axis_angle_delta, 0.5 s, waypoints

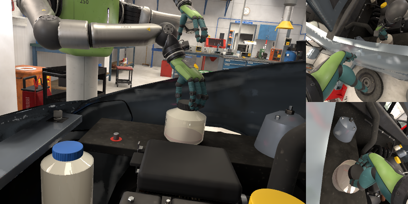R 643 58 951, -1 -1 -100, 98 22 -1, 51, tips 15 14 124, 21 78 125, 4 81 125, -12 75 121, -28 76 109. L 423 267 1148, 0 0 -100, -100 0 0, 96, tips 15 12 123, 21 -106 124, 4 -106 125, -13 -107 122, -28 -104 102. Camera 1093 -486 1128, -72 64 -26, 64 76 9

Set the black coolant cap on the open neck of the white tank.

right position: 0.5 -0.1 0.0; rotation: 0.00 0.00 -1.00 51.1; gripper: 3.6; thumb: 0.2 4.1 -1.3; index: -0.1 -2.1 -0.5; middle: 0.0 -1.3 -0.3; ring: 0.0 -0.4 -0.1; little: 0.0 0.0 0.0
left position: 0.0 0.0 0.0
